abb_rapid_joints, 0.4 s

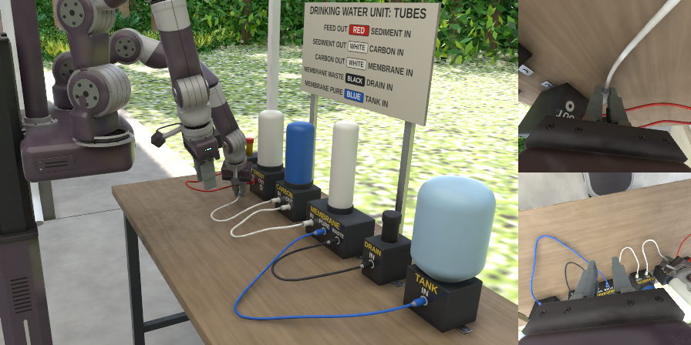R joints 40 -6 44 128 56 21 -95, 269 -277 254, 22 20 -95, -4 98 20, 28. L joints -19 66 28 62 -60 28 126, 540 122 42, 27 34 -90, -79 62 0, 13. Torso joints 817. Base. Camera -117 -1291 636, 43 84 -32, 89 -45 2
T_ROB_R: MoveAbsJ [40.0,-6.1,43.9,128.2,56.3,20.8,-95.0], vmax, fine, tool0;
T_ROB_R: g_MoveTo 27.8;
T_ROB_L: MoveAbsJ [-18.7,66.2,28.0,61.9,-60.1,27.8,125.7], vmax, fine, tool0;
T_ROB_L: g_MoveTo 13.2;
Set_torso [816.7];
Set_base [0.0,0.0,0.0];

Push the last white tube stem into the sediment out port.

T_ROB_L: MoveAbsJ [-20.7,58.3,28.0,70.6,-62.0,19.7,111.3], vmax, fine, tool0;
T_ROB_L: g_MoveTo 0.0;
Set_base [-0.1,0.0,0.0];
